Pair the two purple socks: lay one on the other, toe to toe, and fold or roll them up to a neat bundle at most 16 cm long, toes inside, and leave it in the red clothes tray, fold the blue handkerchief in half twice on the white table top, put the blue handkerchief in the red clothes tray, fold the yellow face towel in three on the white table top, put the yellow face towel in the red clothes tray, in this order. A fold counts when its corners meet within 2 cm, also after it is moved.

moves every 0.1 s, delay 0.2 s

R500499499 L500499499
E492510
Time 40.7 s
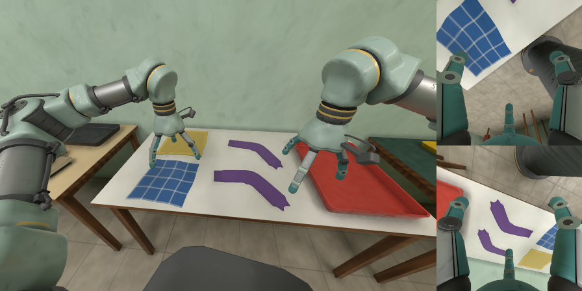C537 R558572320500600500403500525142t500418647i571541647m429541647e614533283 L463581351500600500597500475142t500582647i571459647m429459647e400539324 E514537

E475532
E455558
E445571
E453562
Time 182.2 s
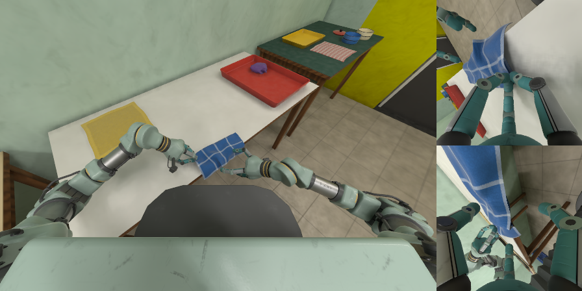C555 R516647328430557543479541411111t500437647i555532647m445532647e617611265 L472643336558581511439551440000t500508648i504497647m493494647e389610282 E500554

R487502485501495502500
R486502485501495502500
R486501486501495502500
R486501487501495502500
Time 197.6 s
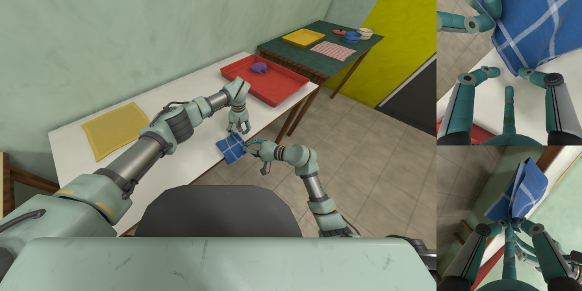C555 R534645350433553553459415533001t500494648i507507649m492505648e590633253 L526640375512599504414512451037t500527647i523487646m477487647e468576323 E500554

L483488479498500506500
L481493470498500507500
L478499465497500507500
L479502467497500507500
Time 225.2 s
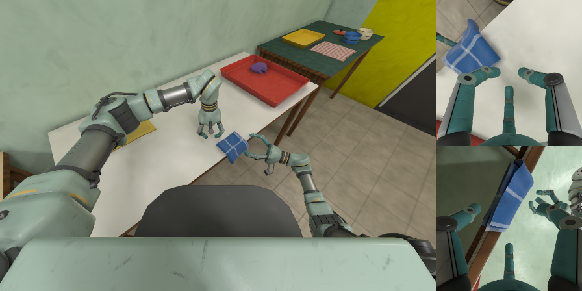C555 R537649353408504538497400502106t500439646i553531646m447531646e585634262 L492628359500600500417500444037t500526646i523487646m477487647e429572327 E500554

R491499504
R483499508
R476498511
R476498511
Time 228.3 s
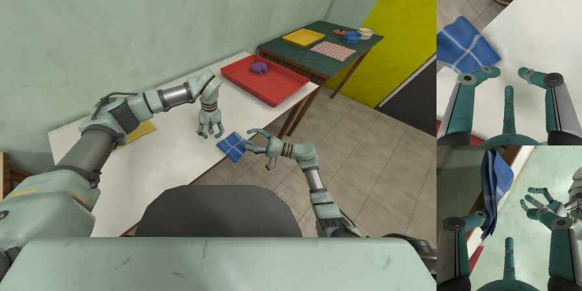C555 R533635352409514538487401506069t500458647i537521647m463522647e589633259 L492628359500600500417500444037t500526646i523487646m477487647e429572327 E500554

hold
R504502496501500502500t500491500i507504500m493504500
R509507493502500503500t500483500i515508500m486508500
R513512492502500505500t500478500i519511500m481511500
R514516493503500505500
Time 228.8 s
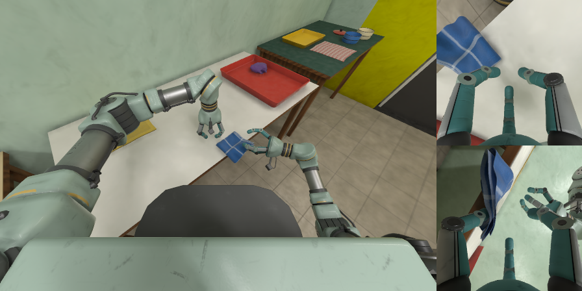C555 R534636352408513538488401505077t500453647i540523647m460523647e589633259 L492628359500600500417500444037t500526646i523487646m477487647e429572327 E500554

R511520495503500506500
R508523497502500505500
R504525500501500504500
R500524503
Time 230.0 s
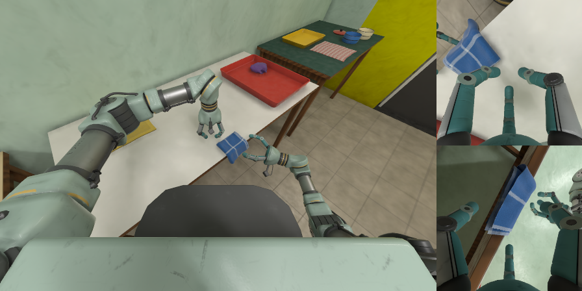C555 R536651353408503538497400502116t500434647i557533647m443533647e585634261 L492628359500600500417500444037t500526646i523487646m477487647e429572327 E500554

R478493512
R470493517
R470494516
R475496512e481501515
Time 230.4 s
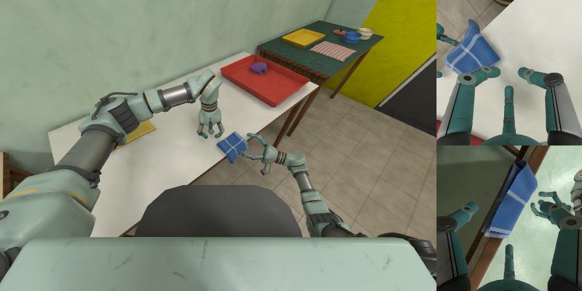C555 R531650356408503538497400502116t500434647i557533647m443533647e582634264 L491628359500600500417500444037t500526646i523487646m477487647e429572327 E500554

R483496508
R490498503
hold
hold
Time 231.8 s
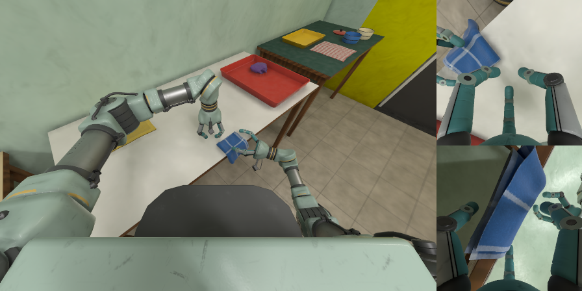C555 R524649360408503538497400502116t500434647i557533647m443533647e577634267 L492628359500600500417500444037t500526646i523487646m477487647e429572327 E500554

Re478504504
R501499499501500503500t500509500i494497500m506497500e479503506
R504499497504500509500t500514500i490494500m510494500e485501508
R508499496507500516500i490494500m510494500e491498512
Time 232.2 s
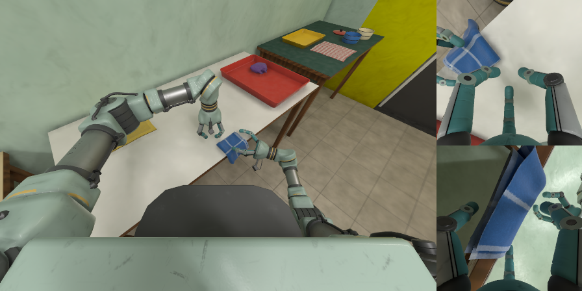C555 R525650360408503538498400502113t500436647i556532647m444533647e570636268 L492628359500600500417500444037t500526646i523487646m477487647e429572327 E500554

R510497495509500520500i490494500m510494500
R511496495509500522500i496497500m504497500
R510495494509500523500t500502500i496497500m504497500
R509495495509500522500t500505500i496498500m504498500
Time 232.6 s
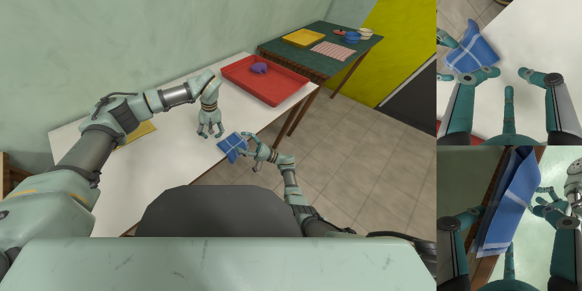C555 R527649359409482537517402493087t500448647i544526647m456526647e568635271 L492628359500600500417500444037t500526646i523487646m477487647e429572327 E500554

R507497495508500519500t500498500i495497500m505497500
R504498495507499516500t500501500i499500500m501499500
R505498495506500514500t500503500i497499500m502499500
R511498494504501509500t500508499i494497499m506497499
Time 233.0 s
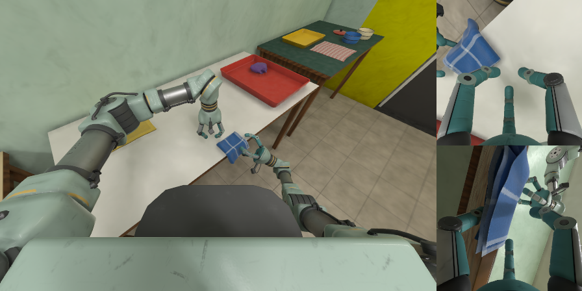C555 R530648357415460535537408485081t500449647i541523647m459523647e568632278 L492628359500600500417500444037t500526646i523487646m477487647e429572327 E500554

R515498492t500501500i499499500m501500500
R517499488t500501500i502501500m499501500
R515498486
R513496486m498501500
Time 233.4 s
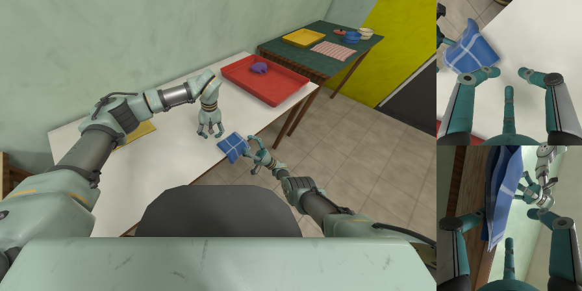C555 R534648356420450533546413481074t500453647i538522646m462522646e569624290 L492628359500600500417500444037t500526646i523487646m477487647e429572326 E500554

R510492488e511516470
R506487490499500497500
R503482492497499493500
R500479494495500488500
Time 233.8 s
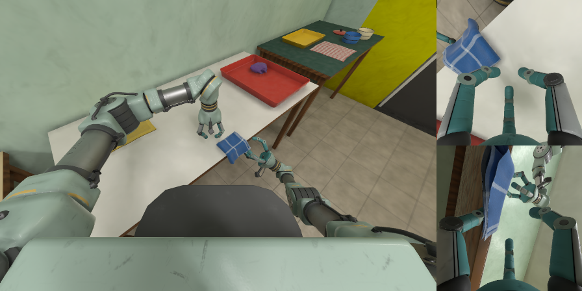C555 R538647352419451533545413481078t500453647i541524646m460523646e573630279 L492628359500600500417500444037t500526646i523487646m477487647e429572327 E500554

R498475497493500483500
R496473499492501480500
R493472502491501478500
R492475502492501480500
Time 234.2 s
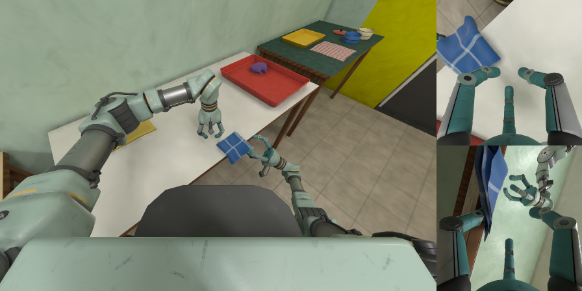C555 R538641351413464535533407486078t500453647i541524646m460523646e575635268 L492628359500600500417500444037t500526646i523487646m477487647e429572327 E500554

R494483502
R497491500497500494500
R499496500499500498500
hold
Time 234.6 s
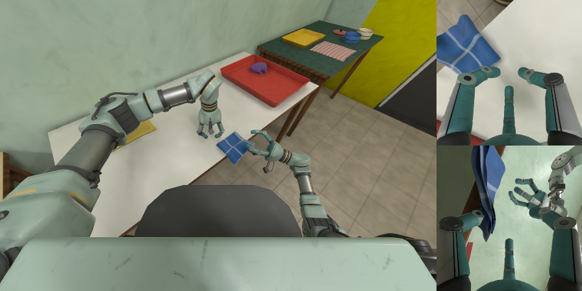C555 R536635352409485538513401494078t500453647i541524646m460523646e579636260 L492628359500600500417500444037t500526646i523487646m477487647e429572327 E500554

R499498499
hold
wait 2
Rt500501500i499500500m501500500 L497498499
R499499500499500498500t500505500i496498500m504498500 L489497496500504500500
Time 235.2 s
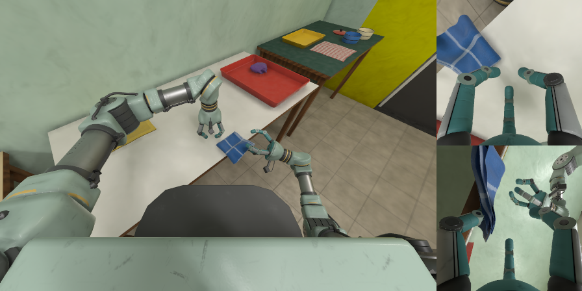C555 R536635352408487538512401495078t500453647i541524646m460523646e580636260 L492628359500600500417500444037t500526646i523487646m477487647e429572327 E500554

R498499500499500496500 L477494493500508500500
R497500500498500494500t500505500i496497500m504497500 L463491489500513500500
R496500500498500494500t500505500i496497500m504497500 L452489487500517500500
R496501500497500494500t500505500i496497500m504497500 L445488485500520500500
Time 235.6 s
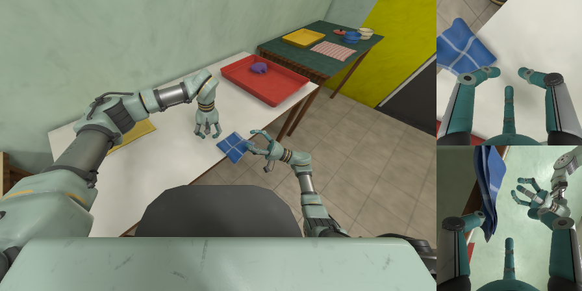C555 R535635352408490538509401496070t500458647i537522646m463522646e580636260 L486626357500600500414500450037t500526646i523487646m477487647e423571326 E500554

R496501500498500494500t500505500i496498500m504498500 L443487484500521500500
R497501501498500494500t500505500i496498500m504498500 L443487483500521500500
R497501501498500494500t500505500i496498500m504498500 L444487483499521500500
R498501500498500494500t500505500i496498500m504498500 L444487484499521500500
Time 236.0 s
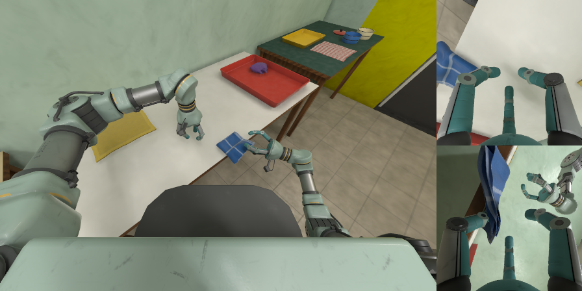C555 R534636352408497538503400499060t500463647i534519647m467519647e582635259 L470623354500600501405500468037t500526646i523487646m477487647e410568322 E500554

R498502500497500494500t500505500i496498500m504498500 L444487484499521500500
R498502500497500494500t500505500i496498500m504498500 L443487484500521500500
R498503500497500494500t500505500i496498500m504498500 L444487483500521500500
R498503500498500494500t500505500i496498500m504498500 L444487483500521500500
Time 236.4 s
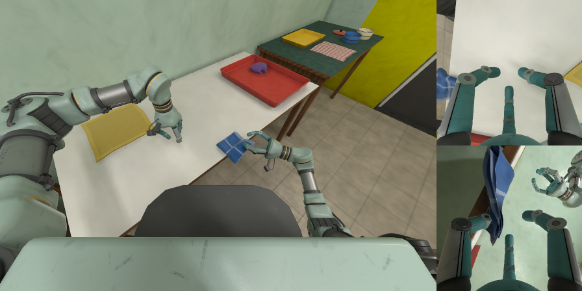C555 R534637353408504538497400502049t500469647i529517647m471517647e583635260 L452619349500600500400500491037t500526646i523487646m477487647e394563314 E500554

R499503500498500494500t500505500i496498500m504498500 L445487484500520500500
R499502500498500494500t500505500i496497500m504497500 L451488486500518500500
R499502500498500494500t500505500i496497500m504497500 L460491488500515501500
R499503500498500494500t500505500i496497500m504497500 L475493492
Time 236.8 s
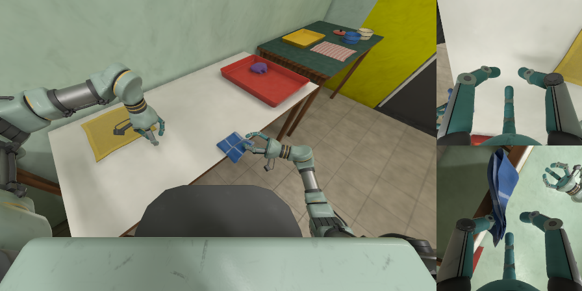C555 R533639353408511538490401504039t500475647i525515646m476514647e585634260 L434616344501600500401500514037t500526646i523487646m477487647e379558303 E500554

R499503500498500494500t500505500i496498500m504498500 L488496495500505501500
R500503500497500494500t500505500i496498500m504498500 L497498498
R500504499497500494500t500505500i496498500m504498500
R501504499497500494500t500505500i496498500m504498500
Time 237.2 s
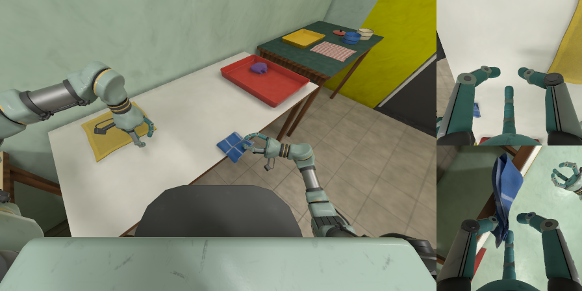C555 R533640354409518538483402507027t500481647i520511647m480511647e587633261 L425614342500600500403500525037t500526646i523487646m477487647e373555296 E500554

R501504499498500494500t500505500i496498500m504498500
R500502499498500494500t500505500i496498500m504498500
R500501499498500494500t500505500i496498500m504497500
R500501499498500494500t500506500i496497500m504497500
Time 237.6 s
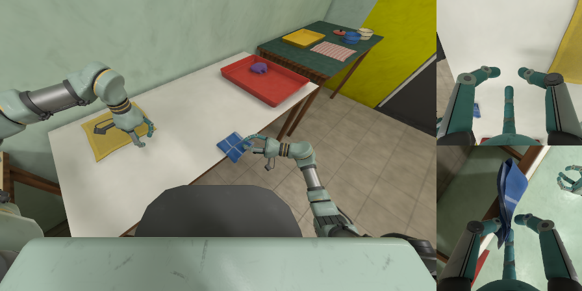C555 R533642354411526537476403510017t500487647i516509647m484509647e588632261 L425614342500600500403500525037t500526646i523487646m477487647e372555295 E500554

R500500500498500494500t500506500i496497500m505497500
R500500500t500506500i495497500m505497500
R500500499t500503498i495496499m506496499
Rt500502498i494496499m506495499
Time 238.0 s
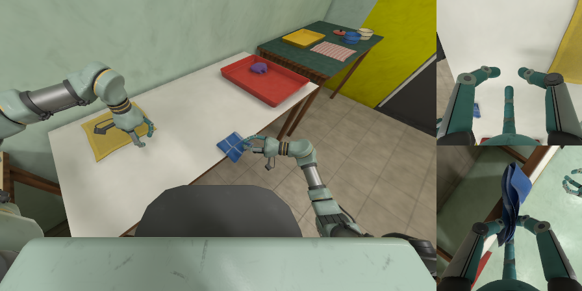C555 R533643354413533536470405513009t500491648i512508647m488508648e590631262 L425614342500600500403500525037t500526646i523487646m477487647e372555295 E500554

Ri494495499m507494499
Ri494495499
R501499499i494495498m507494498
Ri493495498m507494498
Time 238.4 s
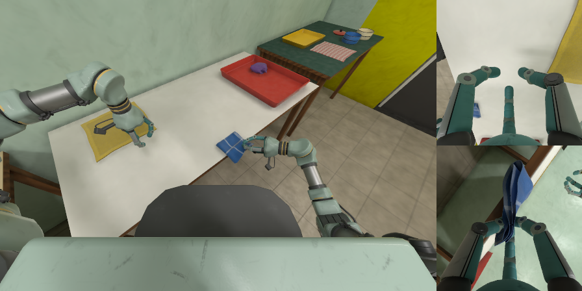C555 R533643354413534536469406513004t500490648i508506648m492506649e590631262 L425614342500600500403500525037t500526646i523487646m477487647e372555295 E500554

Rm504496498
Rt500508496i492495495m508493495
Rt500513495i487492492m512491492
Rt500515493i485491490m515489490
hold
R501499499 L501499499
hold
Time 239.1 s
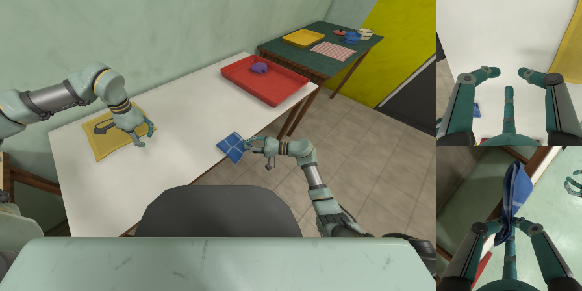C555 R533644354413534536469406513001t500490649i506505649m495506649e590631262 L425614342500600500403500525037t500526646i523487646m477487647e373555295 E500554

hold
R500497499499500499500
R496489500498500495500e500498507 L501498499
R491479500497500491500
R484467501495500486500
R478459502493500483500
R474453502492500480500
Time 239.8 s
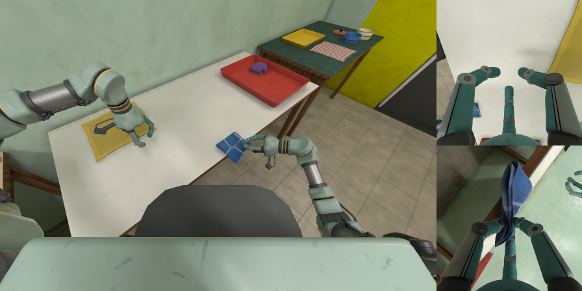C555 R532641354414538535465407515001t500490649i506505649m495506649e591631264 L425614342500600500403500525037t500526646i523487646m477487647e373555296 E500554

R471450503492500479500
R469448503492500478500
R468447503491501478500
R469445503491501479500
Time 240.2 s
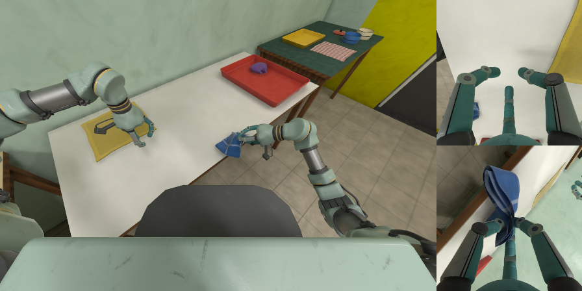C555 R523626355426560530444420523001t500489649i506505649m495506649e594620282 L426614342500600500403500525037t500526646i523487646m477487647e373555296 E500554

R470443503491502479500
R472440503491503479500e479421570
R475439503491505479500m514489490e474414564
R480445503492505482500
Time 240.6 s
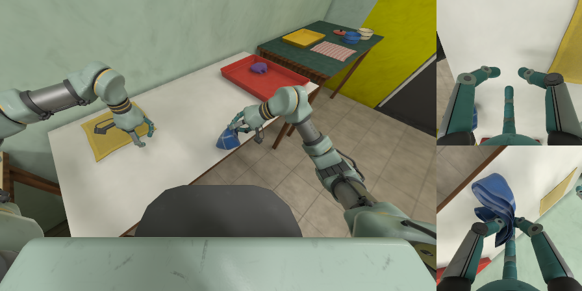C555 R515612356441577525429436530001t500489649i506505649m495506649e591605300 L426614342500600500403500525037t500526646i523487646m477487647e373555295 E500554

R485456502494504486500
R491472501
R496485500498501496500
hold
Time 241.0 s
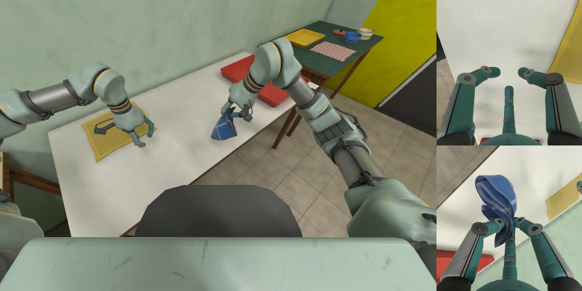C555 R508595357460590519419456540001t500489649i507505649m496505649e584580318 L426614342500600500403500525037t500526646i523487646m477487647e373555295 E500554

hold
hold
hold
hold
